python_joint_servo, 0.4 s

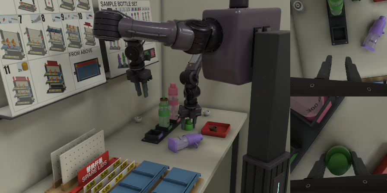R joints 88 6 -138 100 -49 -22 -152, 386 -81 18, 21 -11 -97, -43 -90 1, 51. L joints 115 65 -118 126 -67 9 71, 400 209 253, 5 -23 -97, -98 -20 0, 28. Torso joints 881. Base. Camera -659 1030 632, 75 -59 -28, -63 -78 -3
right.servo_j([1.538, 0.105, -2.412, 1.750, -0.855, -0.379, -2.655])
right.gripper.move(0.051)
left.servo_j([1.999, 1.141, -2.066, 2.192, -1.162, 0.153, 1.243])
left.gripper.move(0.028)
torso.move(0.881)
base.move(0.000, 0.000, 0.000)

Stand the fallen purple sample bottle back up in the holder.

right.servo_j([1.546, 0.108, -2.409, 1.760, -0.860, -0.378, -2.651])
right.gripper.move(0.066)
